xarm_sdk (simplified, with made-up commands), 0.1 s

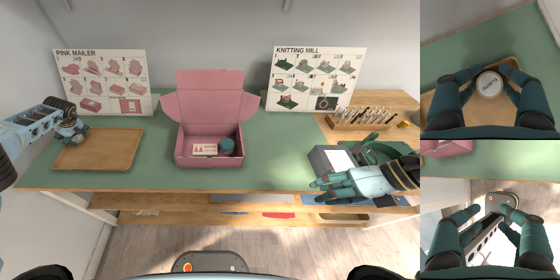R 288 -300 950, 7 53 -85, 5 -85 -53, 30, tips 19 -23 131, 19 23 131, -19 23 131, -19 -23 131. L 590 600 830, 20 46 -87, 91 -41 0, 27, tips 19 22 131, 19 -21 130, -19 -29 132, -19 28 132. Base. Head 0 51. Camera 128 -1 1372, 63 0 -78, 0 -100 0
right.set_servo_cartesian([287.8, -300.4, 950.4, -148.1, -5.1, 0.1])
right.set_gripper_position(228)
right.move_thumb(19.0, -23.0, 131.1)
right.move_index(18.6, 23.1, 131.2)
right.move_middle(-18.6, 23.1, 131.1)
right.move_ring(-18.6, -22.9, 131.1)
left.set_servo_cartesian([590.3, 599.8, 829.8, -179.9, -30.0, 65.8])
left.set_gripper_position(202)
left.move_thumb(18.5, 22.2, 131.1)
left.move_index(18.6, -20.6, 130.4)
left.move_middle(-18.6, -29.1, 131.7)
left.move_ring(-18.6, 27.7, 131.7)
base.move(0.0, 0.0, 0.0)
head.move(0.1, 50.9)

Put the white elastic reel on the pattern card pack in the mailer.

right.set_servo_cartesian([288.2, -300.0, 950.4, -148.1, -5.1, 0.2])
right.move_index(18.6, 23.9, 131.1)
right.move_middle(-18.6, 23.3, 131.4)
right.move_ring(-18.6, -22.3, 131.1)
left.set_servo_cartesian([590.6, 599.9, 828.1, -180.0, -30.0, 65.8])
left.set_gripper_position(230)
left.move_thumb(18.5, 23.1, 131.4)
left.move_index(18.6, -23.3, 131.1)
left.move_middle(-18.6, -16.3, 130.2)
left.move_ring(-18.6, 18.3, 130.6)
base.move(-0.1, 0.0, 0.0)
